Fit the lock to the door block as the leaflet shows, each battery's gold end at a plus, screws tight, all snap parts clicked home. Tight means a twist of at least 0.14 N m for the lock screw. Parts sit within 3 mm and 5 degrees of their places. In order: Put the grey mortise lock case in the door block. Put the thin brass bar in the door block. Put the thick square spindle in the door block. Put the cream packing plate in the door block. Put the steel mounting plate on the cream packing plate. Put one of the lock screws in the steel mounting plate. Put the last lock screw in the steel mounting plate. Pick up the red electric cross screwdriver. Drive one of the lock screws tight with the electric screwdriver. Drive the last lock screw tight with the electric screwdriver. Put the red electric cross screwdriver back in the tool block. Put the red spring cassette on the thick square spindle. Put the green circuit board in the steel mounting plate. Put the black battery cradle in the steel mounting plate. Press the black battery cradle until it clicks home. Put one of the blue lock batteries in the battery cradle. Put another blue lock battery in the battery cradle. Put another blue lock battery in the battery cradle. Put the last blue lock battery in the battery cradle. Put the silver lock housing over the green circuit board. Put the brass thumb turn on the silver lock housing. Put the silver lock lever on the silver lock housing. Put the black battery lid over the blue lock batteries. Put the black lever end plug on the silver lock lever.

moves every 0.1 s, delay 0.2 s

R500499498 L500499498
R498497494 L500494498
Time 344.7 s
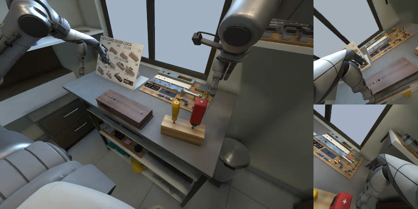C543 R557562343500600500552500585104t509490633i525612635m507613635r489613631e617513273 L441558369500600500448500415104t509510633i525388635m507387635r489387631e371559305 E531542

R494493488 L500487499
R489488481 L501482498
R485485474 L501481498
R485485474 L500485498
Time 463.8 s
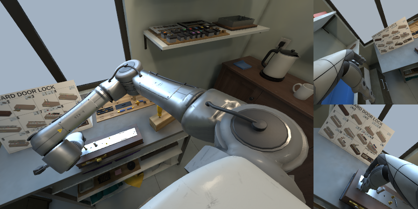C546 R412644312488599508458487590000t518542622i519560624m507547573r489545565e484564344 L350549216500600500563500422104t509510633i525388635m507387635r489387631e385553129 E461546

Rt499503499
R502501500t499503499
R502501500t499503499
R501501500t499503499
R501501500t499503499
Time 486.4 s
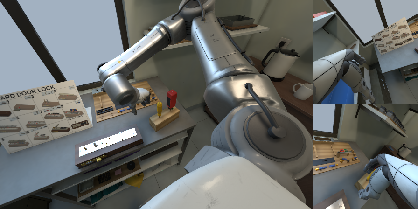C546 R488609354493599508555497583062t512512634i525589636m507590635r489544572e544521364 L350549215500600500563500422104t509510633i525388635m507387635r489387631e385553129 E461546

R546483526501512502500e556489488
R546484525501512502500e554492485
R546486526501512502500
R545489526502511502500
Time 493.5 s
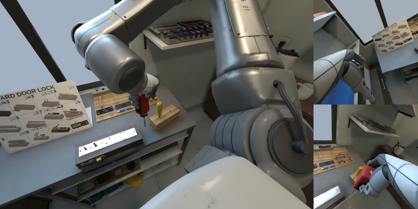C546 R486578324485598509550500587035t514523634i527575635m507575635r488546560e534494351 L350549216500600500563500422104t509510633i525388635m507387635r489387631e385553129 E461546

R451507476499490501500t506547480e446503485
R451508477499490501500t506547480e450506485
R450510479500490501500t506547480e453509484
R450512482500490501500t506547480e456512484
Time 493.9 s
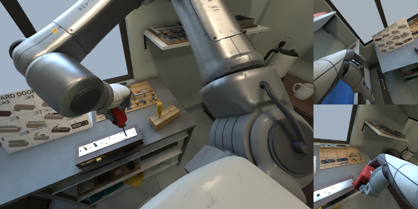C546 R465581314484599507537500593035t514523634i525575635m507575635r488546560e510495345 L350549216500600500563500422104t509510633i525388635m507387635r489387631e385553129 E461546

R449513484500490501500t506547480e460513484
R449514487499491501500t506547480m499477491e464514484
R449516490499491502500t506547480
R449518495500492502500t506547480
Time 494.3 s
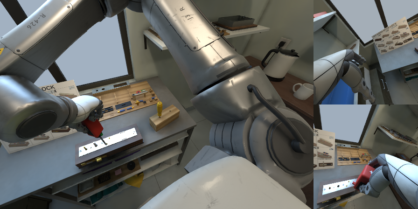C546 R444586307484599504524500597035t514523634i524575635m506575635r488546560e493499338 L350549216500600500563500422104t509510633i525388635m507387635r489387631e385553129 E461546

R450519500500492502500t505547480m500477490
R453521506500493501500t505547480
R458522512500495501500t505547480
R468518515500497502500t505547480
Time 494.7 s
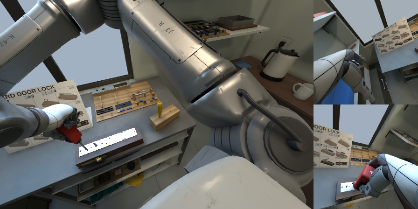C546 R422594307484599502514500599035t514523634i524575635m506575635r488546560e482508334 L350549216500600500563500422104t509510633i525388635m507387635r489387631e385553129 E461546

R480514515t505547480
R491510509t505547480
R498509504t505547480
R500505500t505547480
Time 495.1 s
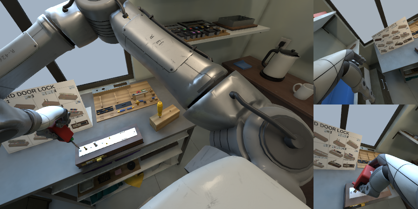C546 R412601312483599502511500599035t514523634i524575635m506575635r488546560e479514333 L350549216500600500563500422104t509510633i525388635m507387635r489387631e385553129 E461546

Rt505547480
Rt504547480i498474491
Rt504547480
R502499500t504547480
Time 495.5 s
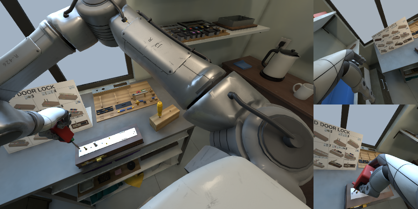C546 R412603313482598502511500599035t514523634i525575635m506575635r488546560e478515333 L350549216500600500563500422104t509510633i525388635m507387635r489387631e385553129 E461546

R502500500499499501500t504547480
R502502500499498501500t504547480
R502503500499498501500t504547480
R502503500t504547480
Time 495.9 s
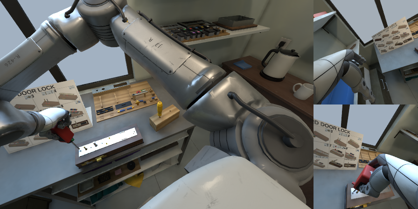C546 R412604313481598501510501600035t514523634i525575635m507575635r488546560e479516334 L350549216500600500563500422104t509510633i525388635m507387635r489387631e385553129 E461546

R502503500t504547480
R502503500t504547480
R502503499t504547480
R502504500t504547480
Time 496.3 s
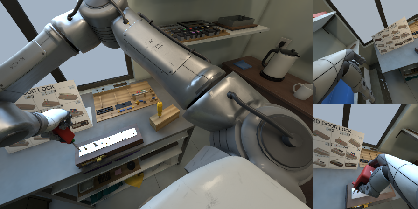C546 R412605313481598500509502600035t514523634i526575635m507575635r488546560e479517335 L350549216500600500563500422104t509510633i525388635m507387635r489387631e385553129 E461546

Rt504547479
R501503500t504547480
Rt504547480
Rt504547480
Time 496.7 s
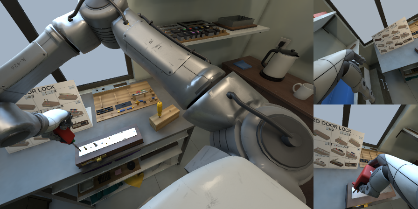C546 R412606313481598500509502600035t514523634i526575635m507575635r488546560e478517335 L350549216500600500563500422104t509510633i525388635m507387635r489387631e385553130 E461546

Rt504547480
Rt504547480
Rt504547480
R502503500t504547480
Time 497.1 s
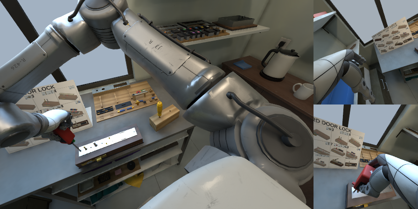C546 R412606313481598500509502600035t514523634i526575635m507575635r488546560e478517335 L350549216500600500563500422104t509510633i525388635m507387635r489387631e385553130 E461546

Rt504547480
Rt504547480
Rt503547479
Rt503547479
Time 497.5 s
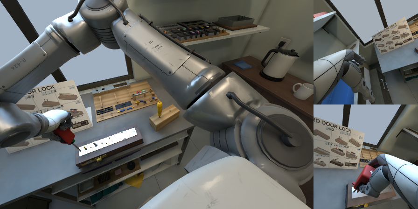C546 R412606313481598500509502600035t514523634i526575635m507575635r488546560e478517335 L350549216500600500563500422104t509510633i525388635m507387635r489387631e385553130 E461546

Rt503547480
R502503500t503547480
Rt503547480
Rt503547480
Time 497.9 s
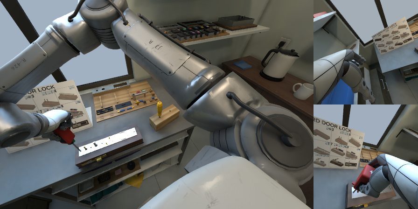C546 R412606313481598500509502600035t514524634i526575635m507575635r488546560e478517335 L350549216500600500563500422104t509510633i525388635m507387635r489387631e385553130 E461546

R501503500t503547480
Rt503547480
Rt503547480
R502504500t503547480
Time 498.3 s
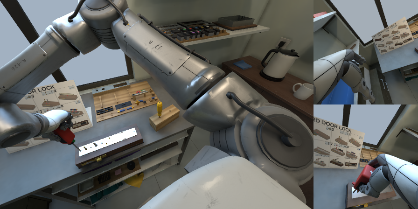C546 R412606313481598500509502600035t514523634i526575635m507575635r488546560e478517335 L350549216500600500563500422104t509510633i525388635m507387635r489387631e385553130 E461546

R502503500t503547480
Rt503547480
Rt503547480
R501503500t503547480
